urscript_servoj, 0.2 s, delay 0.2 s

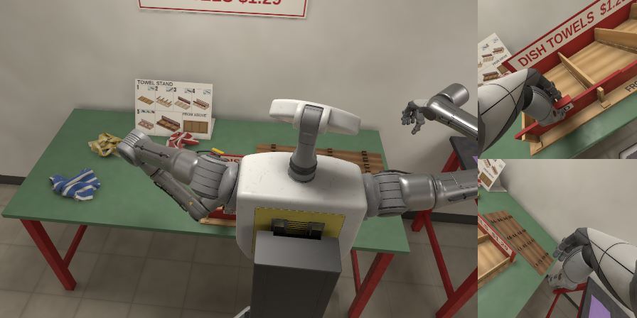R joints 30 99 -26 122 84 -52 27, 565 -450 468, 0 0 -100, 96 26 0, 40, tips 14 23 134, 24 79 136, 6 78 135, -11 79 132. L joints 50 62 -124 123 -27 -60 133, 388 217 86, 1 -14 -99, -100 8 -2, 13, tips 16 -35 134, 25 -64 135, 6 -63 135, -12 -62 131. Torso joints 909. Base. Camera -608 98 1363, 71 6 -70, 10 -99 1
servoj([0.5167, 1.7364, -0.4591, 2.1310, 1.4736, -0.9074, 0.4630]) # right
rq_move(157) # right
set_thumb([0.014, 0.023, 0.134]) # right
set_index([0.024, 0.079, 0.136]) # right
set_middle([0.006, 0.078, 0.135]) # right
set_ring([-0.011, 0.079, 0.132]) # right
servoj([0.8760, 1.0842, -2.1563, 2.1546, -0.4655, -1.0535, 2.3275]) # left
rq_move(224) # left
set_thumb([0.016, -0.035, 0.134]) # left
set_index([0.025, -0.064, 0.135]) # left
set_middle([0.006, -0.063, 0.135]) # left
set_ring([-0.012, -0.062, 0.131]) # left
set_torso([0.909])
set_base([0.000, 0.000, 0.0000])

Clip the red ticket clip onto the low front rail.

servoj([0.5172, 1.7370, -0.4586, 2.1312, 1.4744, -0.9079, 0.4630]) # right
rq_move(158) # right
set_thumb([0.014, 0.022, 0.135]) # right
servoj([0.8708, 1.0667, -2.1625, 2.1226, -0.4756, -1.0459, 2.3479]) # left
rq_move(255) # left
set_thumb([0.013, -0.049, 0.130]) # left
set_index([0.023, -0.054, 0.131]) # left
set_middle([0.006, -0.062, 0.135]) # left
set_ring([-0.011, -0.059, 0.130]) # left
set_base([0.000, 0.000, -0.0002])
